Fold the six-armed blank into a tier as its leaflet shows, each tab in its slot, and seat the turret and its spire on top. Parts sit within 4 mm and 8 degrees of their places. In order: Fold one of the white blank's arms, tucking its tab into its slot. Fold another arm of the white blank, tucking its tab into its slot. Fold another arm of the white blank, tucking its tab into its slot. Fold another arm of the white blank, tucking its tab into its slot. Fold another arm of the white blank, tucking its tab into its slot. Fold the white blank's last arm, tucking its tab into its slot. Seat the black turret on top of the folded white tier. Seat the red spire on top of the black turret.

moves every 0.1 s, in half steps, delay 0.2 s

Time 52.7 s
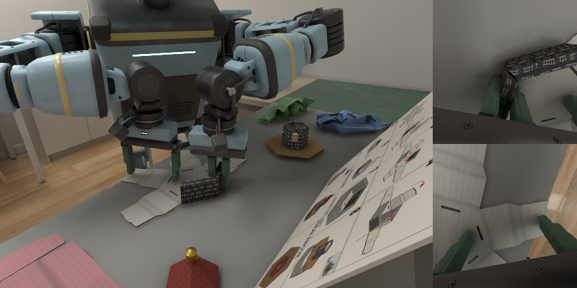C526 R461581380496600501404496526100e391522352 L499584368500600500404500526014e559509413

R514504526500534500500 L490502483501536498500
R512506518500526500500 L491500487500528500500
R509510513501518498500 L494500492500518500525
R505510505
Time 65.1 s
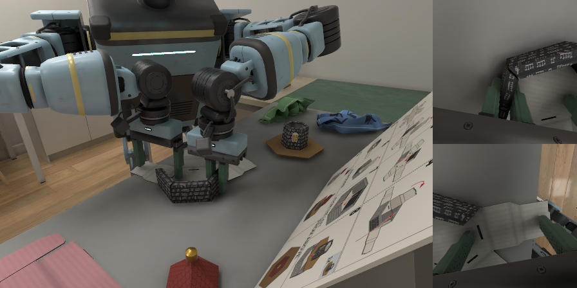C526 R463582385496600502413496549100e395524352 L497584364500600501414500550014e556508411

R501510504
R499510502502500501500
hold
hold
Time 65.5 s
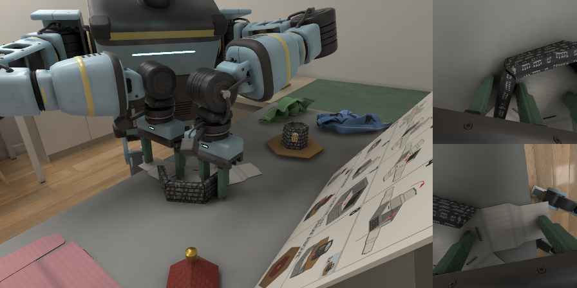C526 R465583388497600502420497561100e397525352 L496583362500600500422500563040e554509410

hold
hold
R500498500 L501480498
R499488502 L502460501500498500500
R500488500501496502500 L507448504500492500500e510464509
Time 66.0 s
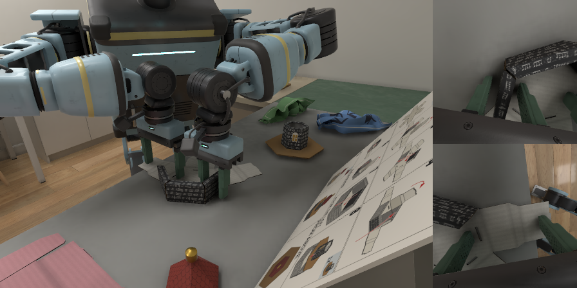C526 R465583388498600501421497561100e397525352 L496584362500600500422500563039e554509410

R498492499502490501500 L515446506500486500500
R493496488500478500500 L530456504500474500500
R486500474500464500500 L547472502500462500461
R481502462500450500500e471488500 L567492512500450500500
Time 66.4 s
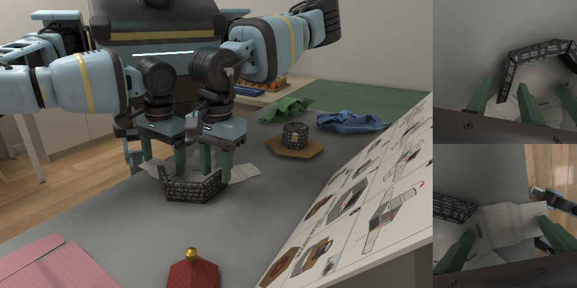C526 R465581388497600502419496559100e397524352 L497575363500600500420500559039e556502412

R481500454500440500500e469484500 L582510526500440500500
R487498447500434500500 L587522546499434502500e567496559
R492500444499434502500 L582528565499434502500
R499502448500436500500 L563532581502438501500
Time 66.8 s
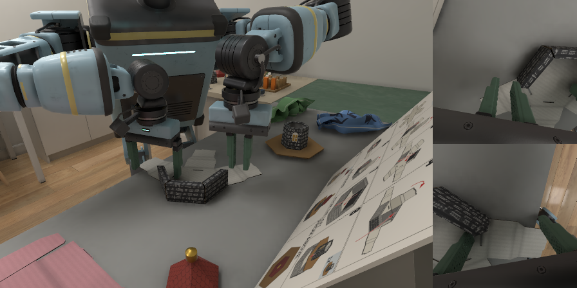C526 R462581380496600501403496525100e391522352 L512571366500600500403500524011e566500419

R504504454500442500500 L544538584502442501500
R506504462500454500500 L522538572500454500500
R507506473498468499500 L506534553500468500500
R506510487498482499500 L498530531502482501500
